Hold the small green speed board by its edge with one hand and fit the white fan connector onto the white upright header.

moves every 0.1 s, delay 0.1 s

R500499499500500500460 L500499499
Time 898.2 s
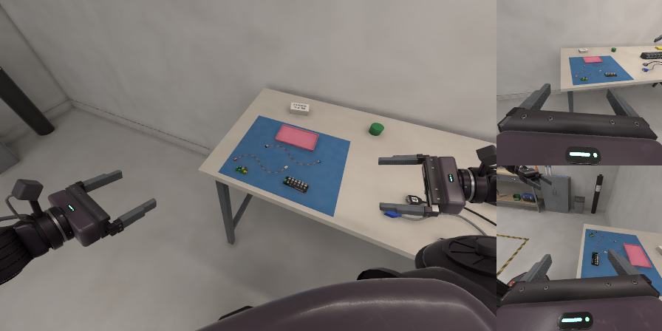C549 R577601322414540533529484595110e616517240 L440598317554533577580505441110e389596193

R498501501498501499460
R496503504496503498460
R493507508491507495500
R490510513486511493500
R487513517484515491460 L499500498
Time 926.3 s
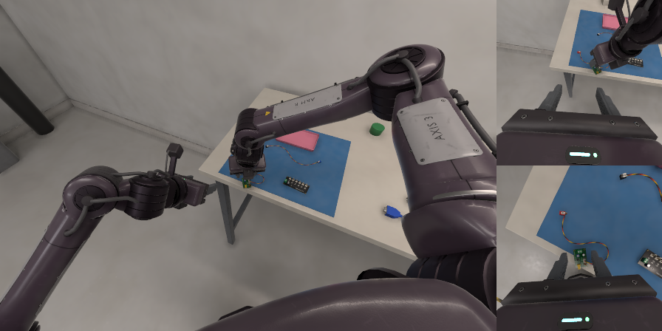C550 R499651366496594534599500512045e563544329 L470622337525572565593500464066e404608246

R500510502500499500500
R501513502500498500500e498514502
R501513501e502517501
R501510501e500513501
R500507500e498508500
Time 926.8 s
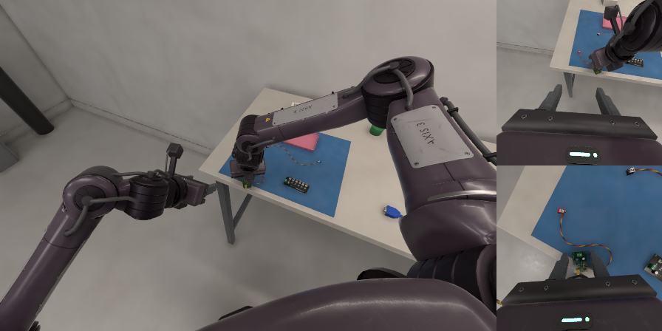C550 R500657368495594534599500515041e563550329 L470622337525572565593500464066e404608246

R499504499
hold
R500500499
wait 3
R500499499500500500483
hold
hold
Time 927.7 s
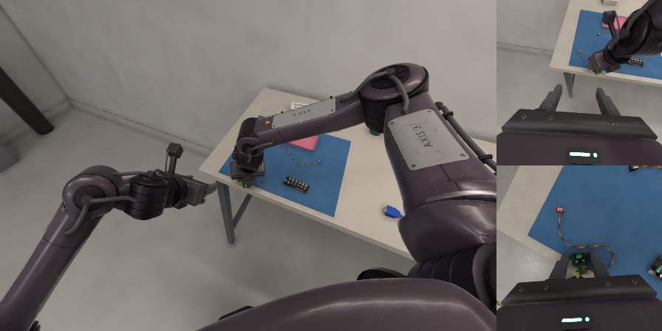C550 R500659368495594534599500515041e563551329 L470622337525572565593500464066e404608246

hold
hold
hold
R500499499500499500500
R499499500500497500500
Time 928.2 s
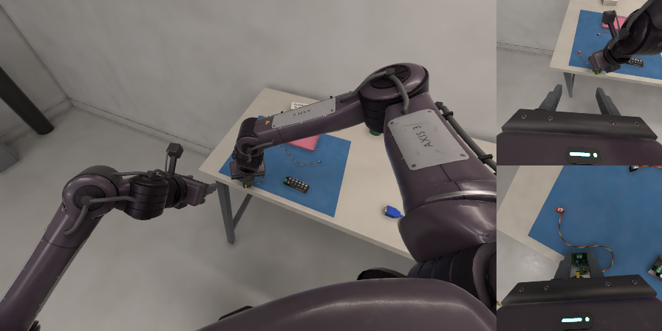C550 R499659368495594534599500515029e563551329 L470622337525572565593500464066e404608246

R498499502500494500500
R497499506500489500500
R496499508500485500500
R496499510500482500500e506504499
R495499514501481501500e507506499
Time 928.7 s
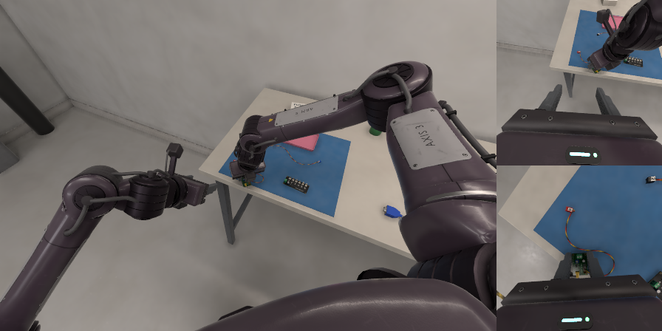C550 R498659371489594531594500534029e564551330 L470622337525572565593500464066e404608247

R496501508500481500500
R496499507501481500500
R496499503500481500500e503506500
R497499503499481500500e502508500
R497500503499481500500
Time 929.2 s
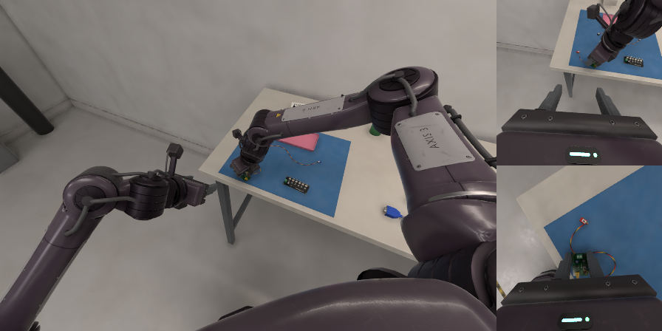C550 R495659375478594525575500566029e567552329 L470622337525572564593500464066e404608246

R496499503500481500500
R496499503501482501500
R496499503501484501500
R498500502501488501500
R499499501501492501500
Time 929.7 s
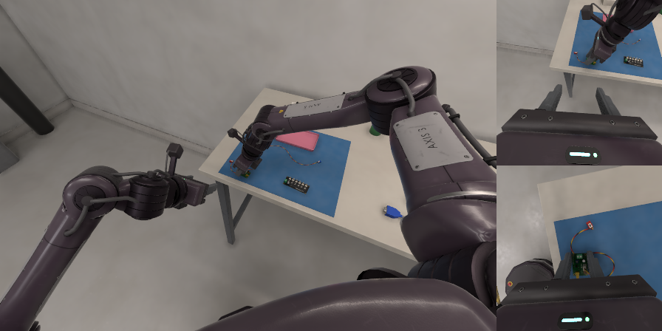C550 R494659377470594517549500587029e566552329 L470622337525572565593500464066e404608246

R500499500500496500500
R500499499500499500500
hold
hold
hold
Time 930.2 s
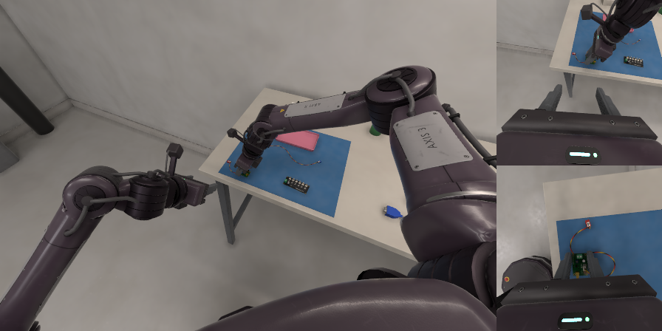C550 R493659377469594515544500590029e566552329 L470622337525572565593500464066e404608246

hold
hold
hold
hold
hold
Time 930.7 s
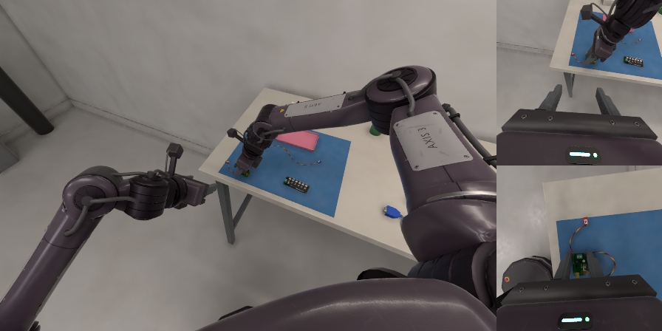C550 R493659377469594515544500590029e566552329 L470622337525572565593500464066e404608246

hold
hold
hold
hold
hold
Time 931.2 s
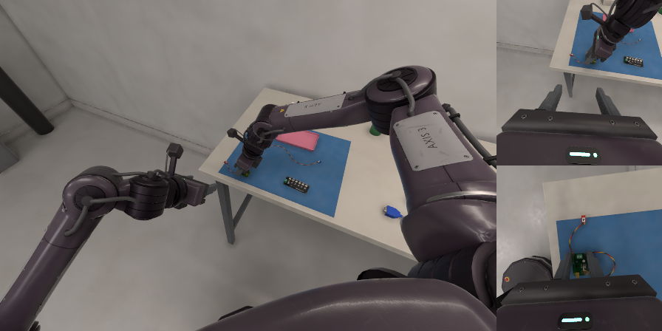C550 R493659377469594515544500590029e566552329 L470622337525572565593500464066e404608246

hold
hold
R500499499500500500513
hold
hold
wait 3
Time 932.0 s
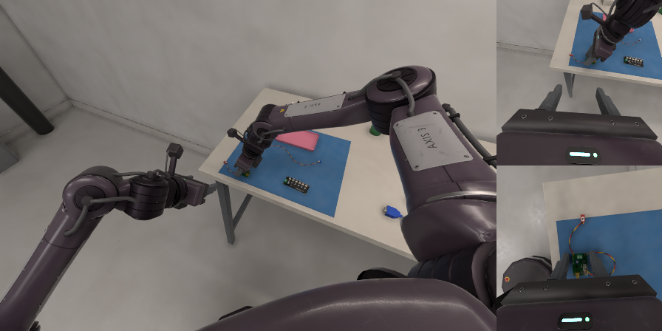C550 R493659377469594515544500590042e566552329 L470622337525572565593500464066e404608246

R500497499
R500493499
R500485498
R502475498
R504465497
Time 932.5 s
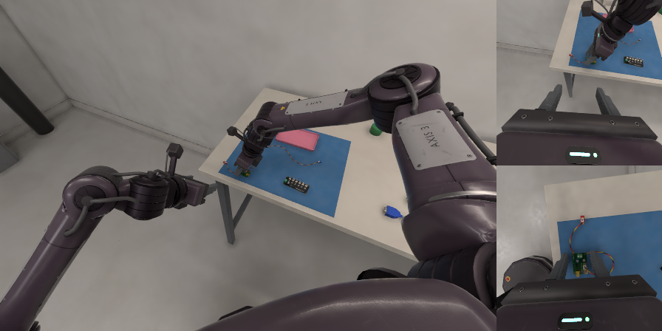C550 R494656377469594515544500590042e567550328 L470622337525572565593500464066e404608246

R508459494
R510461494
R509470495
R505482496
R502492498
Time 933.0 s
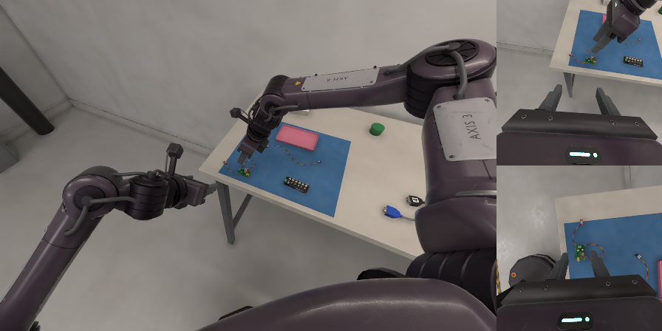C550 R497637375469594516544500590042e576541325 L470622337525572565593500464066e404608246

R500498499
hold
hold
hold
hold
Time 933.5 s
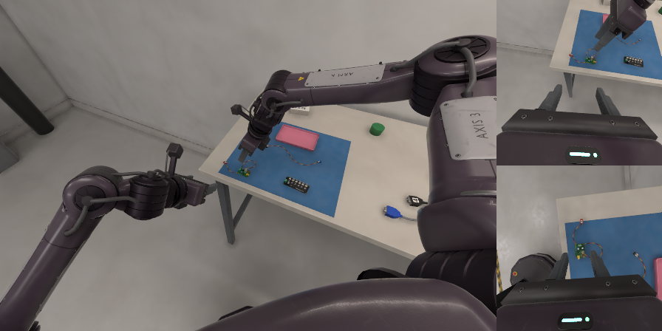C550 R498635375469594515544500590042e577540325 L470622337525572565593500464066e404608246

hold
hold
hold
hold
hold
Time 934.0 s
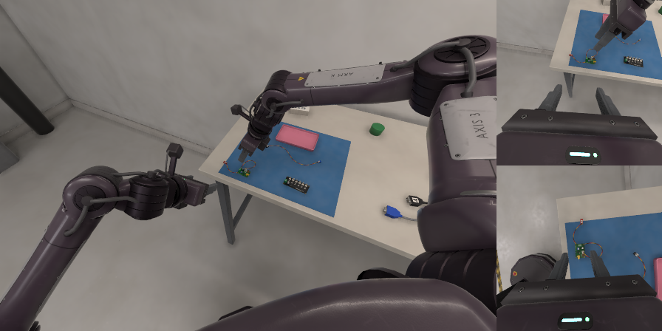C550 R498635375469594515544500590042e577540325 L470622337525572565593500464066e404608246

done
